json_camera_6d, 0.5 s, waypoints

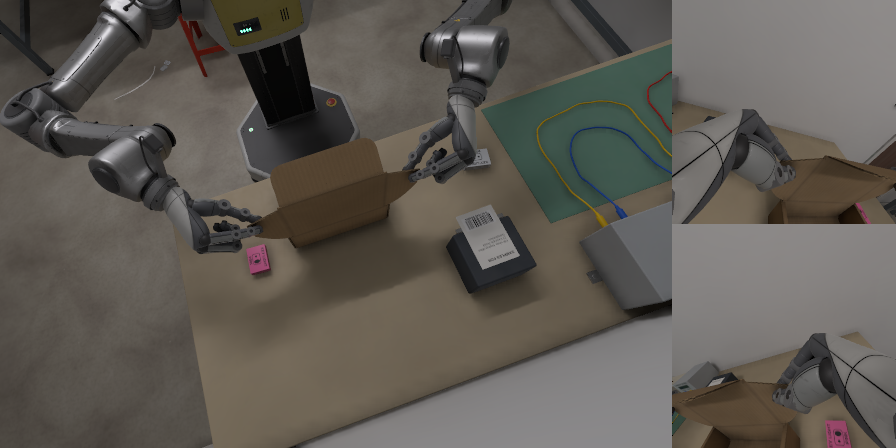R -145 3 640, 89 2 45, 17 92 -36, 0, tips 17 40 135, 18 58 136, 7 47 80, -11 44 71. L 140 -92 649, -73 56 39, -44 -82 36, 0, tips 17 -39 134, 18 -58 136, 7 -47 80, -11 -43 71. Base. Camera 765, -9 -35 -93
{"right": {"position": [-0.145, 0.003, 0.640], "rotation": [0.418, -0.400, -0.816, 0.166, 0.917, -0.364], "gripper": 0.000, "thumb": [0.017, 0.040, 0.135], "index": [0.018, 0.058, 0.136], "middle": [0.007, 0.047, 0.080], "ring": [-0.011, 0.044, 0.071]}, "left": {"position": [0.140, -0.092, 0.649], "rotation": [-0.525, -0.083, -0.847, -0.445, -0.821, 0.357], "gripper": 0.000, "thumb": [0.017, -0.039, 0.134], "index": [0.018, -0.058, 0.136], "middle": [0.007, -0.047, 0.080], "ring": [-0.011, -0.043, 0.071]}, "base": [0.000, 0.000, 0.000]}

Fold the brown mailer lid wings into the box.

{"right": {"position": [-0.143, -0.015, 0.651], "rotation": [0.415, -0.306, -0.857, -0.030, 0.937, -0.349], "gripper": 0.000, "thumb": [0.019, 0.059, 0.127], "index": [0.021, 0.038, 0.128], "middle": [0.007, 0.047, 0.076], "ring": [-0.011, 0.044, 0.068]}, "left": {"position": [0.127, -0.105, 0.660], "rotation": [-0.464, -0.009, -0.886, -0.609, -0.723, 0.326], "gripper": 0.000, "thumb": [0.018, -0.055, 0.129], "index": [0.021, -0.039, 0.128], "middle": [0.007, -0.047, 0.077], "ring": [-0.011, -0.043, 0.068]}, "base": [0.000, 0.000, 0.000]}
